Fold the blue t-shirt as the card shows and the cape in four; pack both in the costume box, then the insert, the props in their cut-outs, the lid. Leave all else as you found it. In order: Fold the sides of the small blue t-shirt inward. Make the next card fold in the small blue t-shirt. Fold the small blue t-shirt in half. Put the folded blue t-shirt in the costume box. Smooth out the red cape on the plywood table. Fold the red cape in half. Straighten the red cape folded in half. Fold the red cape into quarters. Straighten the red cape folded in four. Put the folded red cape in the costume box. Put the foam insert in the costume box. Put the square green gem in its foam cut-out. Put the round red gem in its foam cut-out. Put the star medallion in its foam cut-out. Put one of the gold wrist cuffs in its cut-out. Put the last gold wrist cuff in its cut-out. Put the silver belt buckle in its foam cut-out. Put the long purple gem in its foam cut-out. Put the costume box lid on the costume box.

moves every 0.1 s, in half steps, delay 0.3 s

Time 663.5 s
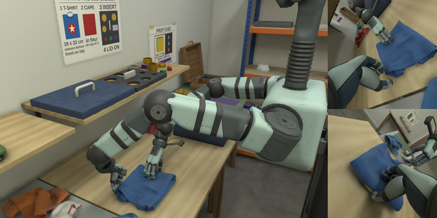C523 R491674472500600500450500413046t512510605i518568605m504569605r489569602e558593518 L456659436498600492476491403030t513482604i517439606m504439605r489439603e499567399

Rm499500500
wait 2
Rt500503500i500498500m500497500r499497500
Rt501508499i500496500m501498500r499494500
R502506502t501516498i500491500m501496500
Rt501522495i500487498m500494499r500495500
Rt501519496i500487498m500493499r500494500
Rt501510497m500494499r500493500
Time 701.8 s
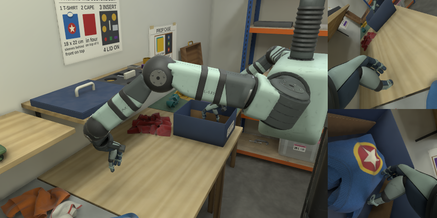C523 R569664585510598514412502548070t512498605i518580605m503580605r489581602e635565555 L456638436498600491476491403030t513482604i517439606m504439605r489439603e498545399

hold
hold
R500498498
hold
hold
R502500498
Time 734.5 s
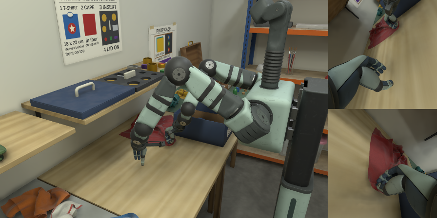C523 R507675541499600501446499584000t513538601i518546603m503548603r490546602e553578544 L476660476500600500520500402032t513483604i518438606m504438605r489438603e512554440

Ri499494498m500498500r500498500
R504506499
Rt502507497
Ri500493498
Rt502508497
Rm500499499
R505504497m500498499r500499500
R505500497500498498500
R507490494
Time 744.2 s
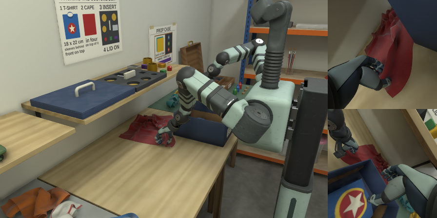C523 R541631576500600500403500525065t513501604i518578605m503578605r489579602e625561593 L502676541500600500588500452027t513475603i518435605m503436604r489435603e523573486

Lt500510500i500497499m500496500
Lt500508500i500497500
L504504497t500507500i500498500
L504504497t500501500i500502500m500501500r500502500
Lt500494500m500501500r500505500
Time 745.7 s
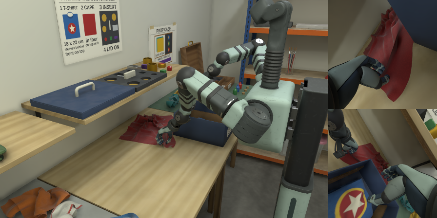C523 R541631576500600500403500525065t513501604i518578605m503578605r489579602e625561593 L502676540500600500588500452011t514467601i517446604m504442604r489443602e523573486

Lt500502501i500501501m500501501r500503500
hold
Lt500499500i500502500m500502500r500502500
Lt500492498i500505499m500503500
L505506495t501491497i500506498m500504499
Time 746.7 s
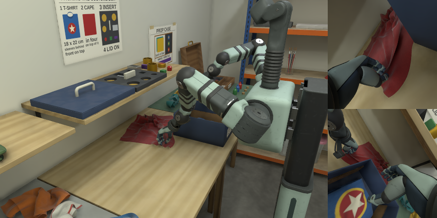C523 R541631576500600500403500525065t513501604i518578605m503578605r489579602e625561593 L502676540500600500588500452001t514463601i518451604m504449604r489451602e523573486

Lt500492497
hold
Lm500502500
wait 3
Li499507498
hold
Lm500502499r500501500
Lm500503499
hold
L505504495
L505500495t501491497
L503496495
L503494495
L503490493r500501500
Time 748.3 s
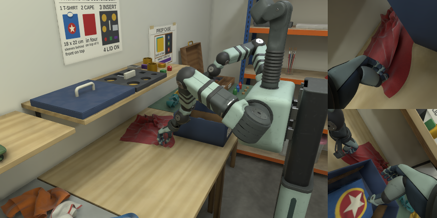C523 R541631576500600500403500525065t513501604i518578605m503578605r489579602e625561593 L502676540500600500588500452000t514463602i517451604m503451604r489454602e523573486

L503486493i500508497
L502484489m500503499
L503484483500502500500
L501482473500504500500
L498480458500506500500
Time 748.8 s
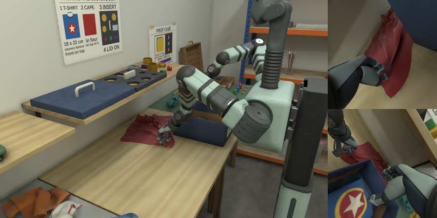C523 R541631576500600500403500525065t513501604i518578605m503578605r489579602e625561593 L503673539500600500588500452000t514463602i517451604m503451604r489455602e523570485

L497482444500506500500
L495486436500504500500
L493490434500506500500
L493492436500508500500
L494494438500508500500
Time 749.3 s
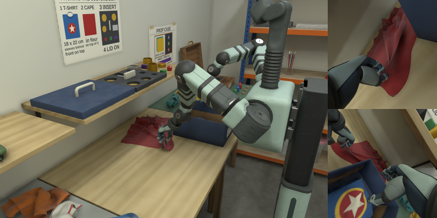C523 R541631576500600500403500525065t513501604i518578605m503578605r489579602e625561593 L502669531500600500586500448000t514463602i518451604m503451604r489455602e521565479

L494496440500508498500
L494498438500508498500
L493498436500508500500
L494496438500508500500
L494498438500506500500
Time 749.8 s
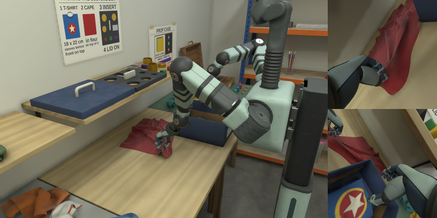C523 R541631576500600500403500525065t513501604i518578605m503578605r489579602e625561593 L500667512501600500582499442000t514463602i518451604m503451604r489455602e515559462

L493498436500506500500
L493498436500508500500e481506416
L491498436500508500500
L490498439500508500500
L492500438500508500500
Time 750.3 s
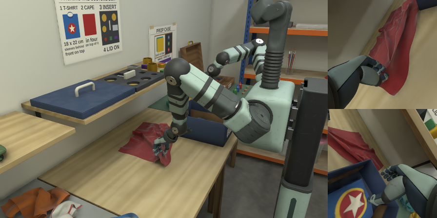C523 R541631576500600500403500525065t513501604i518578605m503578605r489579602e625561593 L498667496500600499577499437000t514463602i518451604m503451604r489455602e510558443

L492500438500508500500
L492498440500508500500
L492498440500506500500
L492500440500504500500
L490500441500504500500
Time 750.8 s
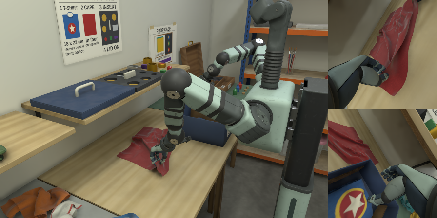C523 R541631576500600500403500525065t513501604i518578605m503578605r489579602e625561593 L495667479500600500572500431000t514463602i518451604m503451604r489455602e510561418

L490500443500506500500
L490500443
L490500443500504500500
L490500443500504500500
L491500445500504500500e527492474
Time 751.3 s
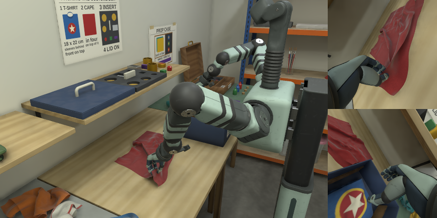C523 R541631576500600500403500525065t513501604i518578605m503578605r489579602e625561593 L492667465500600500569500428000t514463602i518451604m503451604r489455602e516564401

L491500447498504500500e517480494
L492500449498504500500e511476506
L490500453500504500500e506478511
L491500457500504500500e503482516
L492500463e499484516
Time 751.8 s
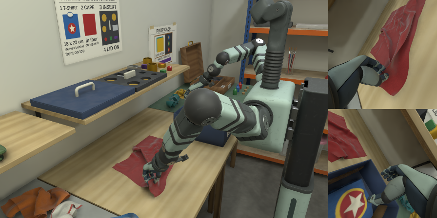C523 R541630575500600500403500525065t513501604i518578605m503578605r489579602e625561593 L489667449500600500566500425000t514463602i518451604m503451604r489455602e524563391

L496500468500502500500e495488517
L496500472e495490513
L497500476500502500500e496494509
L496498480e496496509
L499500486e494496511
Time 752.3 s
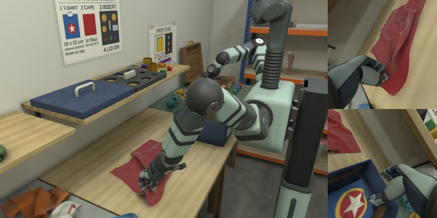C523 R541631575500600500403500525065t513501604i518578605m503578605r489579602e625561593 L486667438500600500564500423000t514463602i518451604m503451604r489455602e525558395

L500500492e493498514
L501498496e492498512
L502498498
hold
hold
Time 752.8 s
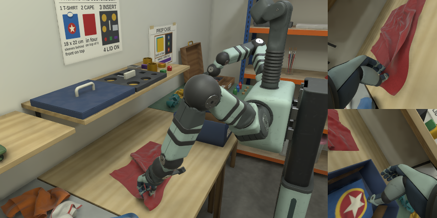C523 R541631575500600500403500525065t513501604i518578605m503578605r489579602e625561593 L485668434500600500563500423000t514463602i518451604m503451604r489455602e523556398

hold
L502498502500502500500
hold
hold
L500498502 B499501500
L499498504 B498501500
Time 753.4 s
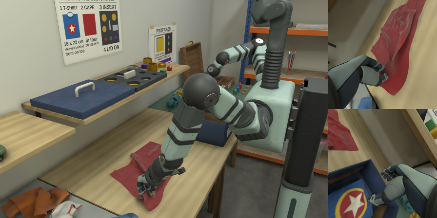C523 R541631575500600500403500525065t513501604i518578605m503578605r489579602e625561593 L486668434500600500563500422000t514463602i518451604m503451604r489455602e523556398

L499500504 B497502500
L499500506 B496503500
L498498509 B496503500
L496498511 B495504500
L497498513 B494504500
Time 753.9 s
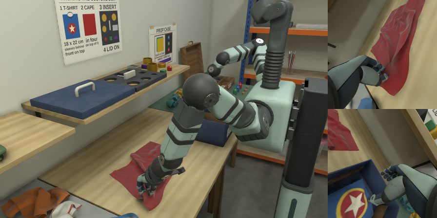C523 R541631575500600500403500525065t513501604i518578605m503578605r489579602e625561592 L485668434500600500563499422000t514463602i518451604m503451604r489455602e523557398

L495498513 B493505500
L495498515 B493505500
L493498518 B492506500
L494500520 B492506500
L492500520 B491507500
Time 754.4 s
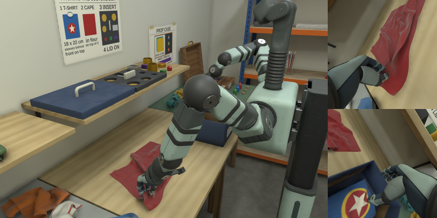C523 R543631571500600500403500525065t513501604i518578605m503578605r489579602e627561588 L486667434500600500563499422000t514463602i518451604m503451604r489455602e523557396

L490498522 B490507500
L492498522 B489508500
L492498522 B489508500
L491498524 B489508500
L489498527 B488509500
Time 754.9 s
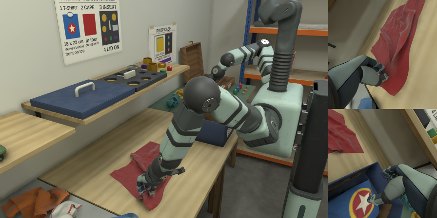C523 R545631566500600500403500525065t513501604i518578605m503578605r489579602e629561584 L485668434501600500562499422000t514463602i518451604m503451604r489455602e523557394

L488498529 B488509500
L489498527 B488509499
L489498529 B487509500
L488498531 B486510500
L489498529 B486510500
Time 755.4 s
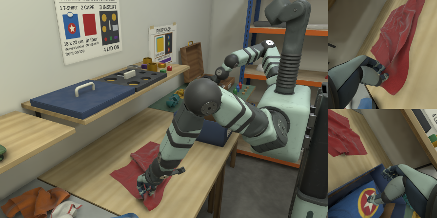C523 R549631559500600500403500525065t513501604i518578605m503578605r489579602e633561577 L485668434501600500562499422000t514463602i518451604m503451604r489455602e524558391

L488498529 B487510500
L488500531 B487510500
L486498531 B486510500
L488498529 B486510500
L489498529 B486510500
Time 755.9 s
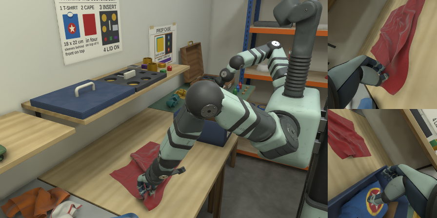C523 R553630551500600500403500525065t513501604i518578605m503578605r489579602e637561568 L486667434501600500562499422000t514463602i518451604m503451604r489455602e524559390

L490498531 B486510499
L488498531 B486510500
L488498529 B487510500
L488498529 B487510500
L488500529 B487510500
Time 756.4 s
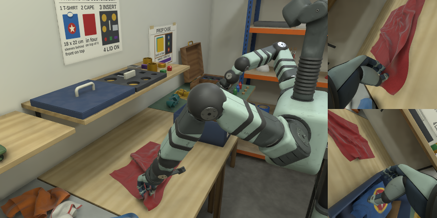C523 R557631542500600500403500525065t513501604i518578605m503578605r489579602e641561560 L486667435501600500562499422000t514463602i518451604m503451604r489455602e525560388

L489498527 B487509500
L491498524 B488509500
L489498525 B489509500
L489500527 B489508500
L491500524 B489508500
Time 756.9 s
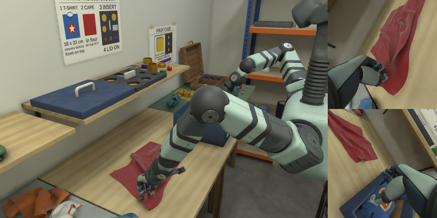C523 R561631533500600500403500525065t513501604i518578605m503578605r489579602e645561550 L486668434501600500562499422000t514463602i518451604m503451604r489455602e528561386

L493498524 B489508500
L492498520 B490507500
L493498518 B491506500
L493498518 B492506500
L493498518 B492506499
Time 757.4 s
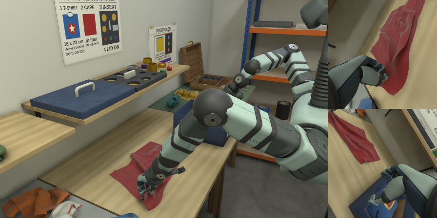C523 R564631527500600500403500525065t513501604i518578605m503578605r489579602e648561544 L486668435501600500562499422000t514463602i518451604m503451604r489455602e529563385

L493498516 B493505499
L495498513 B494505500
L496498511t500491496 B494504501
L496498509 B495504500
L498498509 B496503500
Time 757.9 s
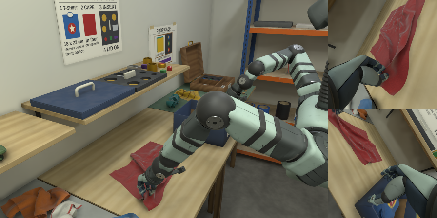C523 R566631522500600500403500525065t513501604i518578605m503578605r489579602e651561539 L486668435501600500562499422000t514463602i518451604m503451604r489455602e531564384

L499500506 B497503500
L499500504 B497502500
hold
L500498502
hold
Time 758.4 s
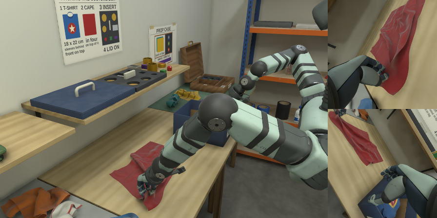C523 R567631519500600500403500525065t513501604i518578605m503578605r489579602e652561536 L486668435501600500562499422000t514463602i518451604m503451604r489455602e532564383

hold
hold
hold
R495500497500500502500
R487504497501502504500
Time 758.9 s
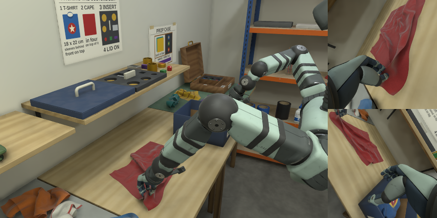C523 R567631519500600500403500525065t513501604i518578605m503578605r489579602e652561536 L486668435501600500562499422000t514463602i518451604m503451604r489455602e532564383

R474512495501502506500
R462518491504502509500
R449524490505506513500
R438528488503506516500
R434534489504506518500
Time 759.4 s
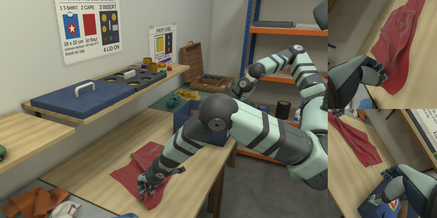C523 R563633519497600501403497526065t513501604i518578605m503578605r489579602e649560536 L486667435501600500562499422000t514463602i518451604m503451604r489455602e532564383

R433538491506506517500
R433538493505506515500
R433538493505506515500
R434540495505506513500
R432542495504506511500
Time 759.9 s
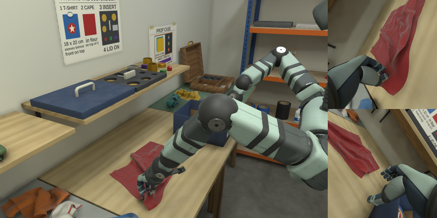C523 R543643516482598506407481531065t513501604i518578605m503578605r489579602e627563534 L486668435501600500562499422000t514463602i518451604m503451604r489455602e532564383

R432542497504508511500e431548483
R436544497505508513500e437552482
R445548499503506514500
R453550501504504511500
R466546503504504507500
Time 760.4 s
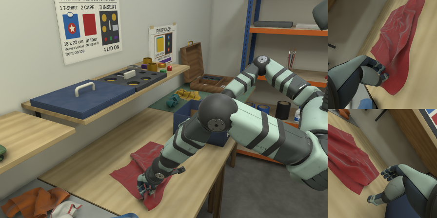C523 R523655516472595512412469536065t513501604i518578605m503578605r489579602e608574529 L486668435501600500562499422000t514463602i518451604m503451604r489455602e532564383

R476540503501502506500
R486528503
R494516501
R500506500
hold
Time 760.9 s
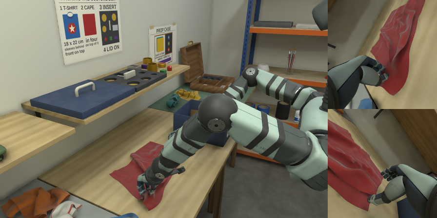C523 R514666517466593515415463538065t513501604i518578605m503578605r489579602e599584525 L486668435501600500562499422000t514463602i518451604m503451604r489455602e532564383

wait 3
R502498502
hold
R502498502
hold
hold
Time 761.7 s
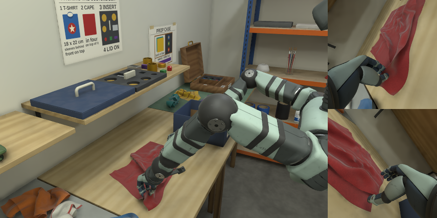C523 R514667517466593515415463538065t513501604i518578605m503578605r489579602e598584525 L486668435501600500562499422000t514463602i518451604m503451604r489455602e532564383

hold
R502502500
R502506500
R502510500
R502512500
R504512499
R504510499502500502500
R502504500
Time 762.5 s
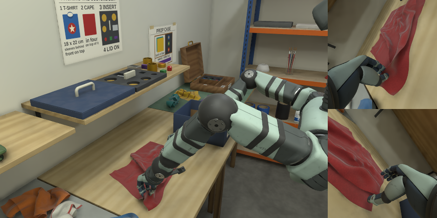C523 R514669517466593515415463538065t513501604i518578605m503578605r489579602e598586525 L486668435501600500562499422000t514463602i518451604m503451604r489455602e532564383

hold
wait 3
R502500500
R502502500
R502504500
R502504500
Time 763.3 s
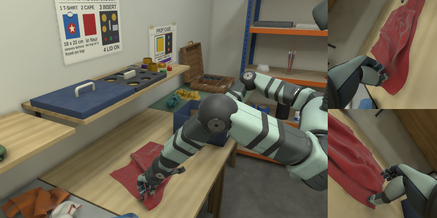C523 R514671517465592516415462537065t513501604i518578605m503578605r489579602e597587524 L486668435501600500562499422000t514463602i518451604m503451604r489455602e532564383

hold
R504504499
hold
hold
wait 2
R504504499t500498501
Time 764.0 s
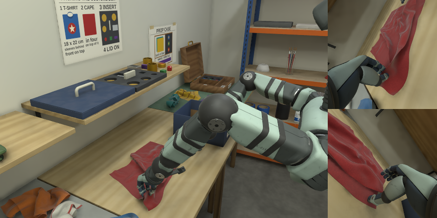C523 R514672517466593516415462537064t512501604i518578605m503578605r489579602e597587524 L486668435501600500562499422000t514463602i518451604m503451604r489455602e532564383

R508504498500500498500
R511504496
R517504493498500498500
R520502490498500498500t501495499
R522502489499500496500t501494499
R524504489499502496500
R524504487497502496500t501495499
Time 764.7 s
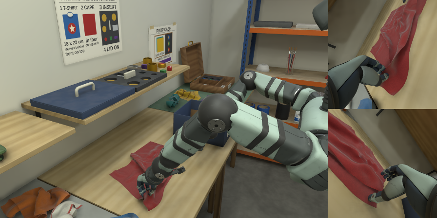C523 R516672516467593515415464538062t512504606i518578605m503578605r489579602e598587525 L486668435501600500562499422000t514463602i518451604m503451604r489455602e532564383

R524502487
R522504489497502495500
R520504490496502491500t500497499
R518504490496502489500
R518504490493500487500
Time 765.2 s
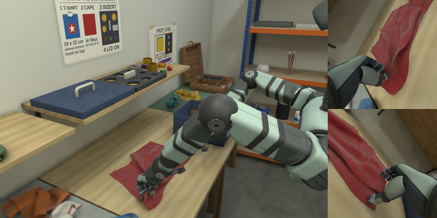C523 R521672513470594513414467539066t513500605i518578605m503578605r489579602e599585526 L486668435501600500562499422000t514463602i518451604m503451604r489455602e532564383

R518502490493500487500
R516502491495502487500
R514502491495502487500t499500500
R515502493493500487500t499502500
R515504493493500487500
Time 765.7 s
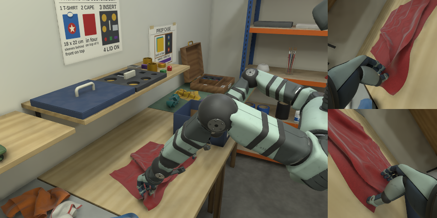C523 R526673510481598508412480542068t513498604i518578605m503578605r489579602e599584526 L486668435501600500562499422000t514463602i518451604m503451604r489455602e532564383

R515506493493500487500t500502500
R513506493494500489500
R511506496496500491500
R507506496
R507504496499500496500t500500501
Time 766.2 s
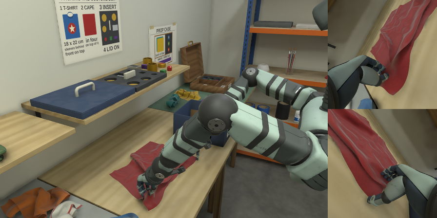C523 R530675508495600502410494543065t512500604i518578605m503578605r489579602e599583525 L486668435501600500562499422000t514463602i518451604m503451604r489455602e532564383

hold
R504504499
Rt501498500
R504504499500500500500
Rt501498500
Rt501497500
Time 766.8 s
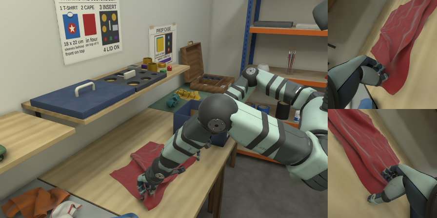C523 R531675507499600501410498543064t512502605i518578605m503578605r489579602e598582524 L486668435501600500562499422000t514463602i518451604m503451604r489455602e532564383

Rt500499500i500499500r500498500
R504500499t500504500i500496500m500498500r500494500
R502496502500500498500t500511500i500493501m500496500r500494500
R500490502t501517500i500490501m500494500
R496488503498500500500t501513499i500492500m500495500r500496500
R497490505t501513498i500490499m500493500r500494500
R495494507t499495499i500501499m500498500r500498500
R495498507t499498500i500499500r500498500
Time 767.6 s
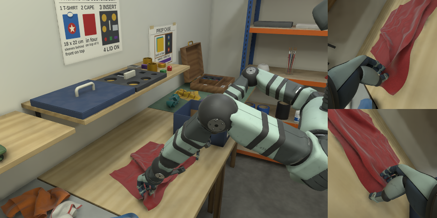C523 R531674507500600500410500543046t513513605i518570606m503574605r489573602e599581524 L486668435501600500562499422000t514463602i518451604m503451604r489455602e532564383

R497502505t499496500i500501500
R498504502t500498500i500500501m500499500
R500504500502500502500t500496500i500502500m500498500
R502504500m500497500
R504504499
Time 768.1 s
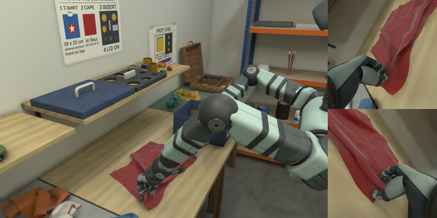C523 R530674509499600500410500543041t513515604i518566605m503571605r489568602e599582525 L486668435501600500562499422000t514463602i518451604m503451604r489455602e532564383

Rt500498500m500499500
R502500500
hold
hold
R502500500
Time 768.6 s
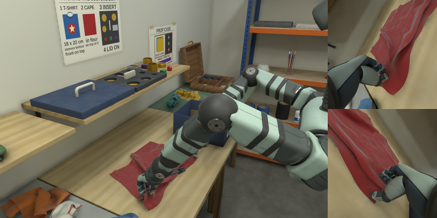C523 R530675509499600501410499543045t512511604i518568605m503568605r489568602e598582524 L486668435501600500562499422000t514463602i518451604m503451604r489455602e532564383

R502502500
R502504500
R504506499
R504508499
Rt501500501
Ri500501500
hold
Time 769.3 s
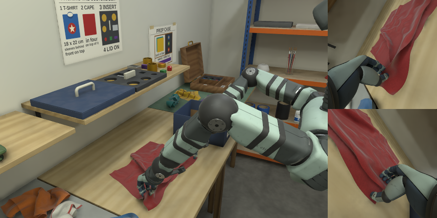C523 R529675509499600501410498543045t512510604i518568605m503568605r489568602e598583524 L486667435501600500562499422000t514463602i518451604m503451604r489455602e532564383

R504506499
hold
Rt501500500
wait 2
Rr500498500
Rt501507500i500496500m500498500r500495500
Rt501514498i500492499m500496499r500495500
Rt502519497i500490499m500495499r500496500
Rt502517497i500491499m500494500r500496500
R502504502t501512498i500492499m500494500r500495500
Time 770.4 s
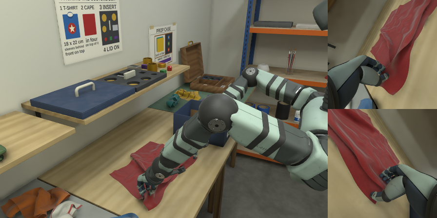C523 R530675509499600501410499543043t512512605i518567605m503567605r489565602e598583524 L486668435501600500562499422000t514463602i518451604m503451604r489455602e532564383

Rt500508498i499492499m500494500r500494500
R506506499t500503500m500495500r500494500
Rt500498501i500498500r500495500
Rt499495502i500501501r500496500
R504506499t499495502m500499501r500497500
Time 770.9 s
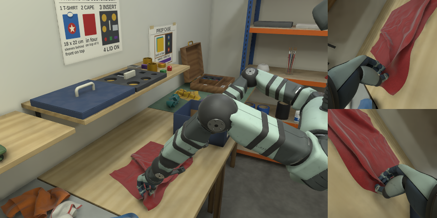C523 R529676509499600501410498543011t514533601i517554604m503558604r489558602e598583524 L486668435501600500562499422000t514463602i518451604m503451604r489455602e532564383

Rt499495502r500497500
R504508499i500502501m500500501r500499500
Rt499494501i500503501m500501501r500502500
Rt499492502i501504501m500502501r500506500
Rt500491502i501505501m500503501r500506500
R506506499t500491502
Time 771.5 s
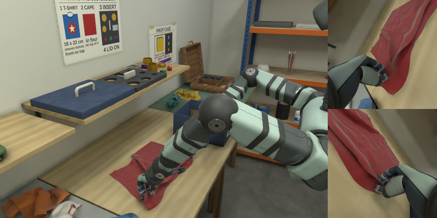C523 R529676509498600501410498543013t513529603i517553604m503555604r489552602e598583524 L486668435501600500562499422000t514463602i518451604m503451604r489455602e532564383

Rt500490502i500504501m500503501
Rt500495501i500500501m500499500r500498500
Ri500499500m500498500
Rt500501501i500496500m500497500r500496500
Rt500502500i500496499m500499500r500495500
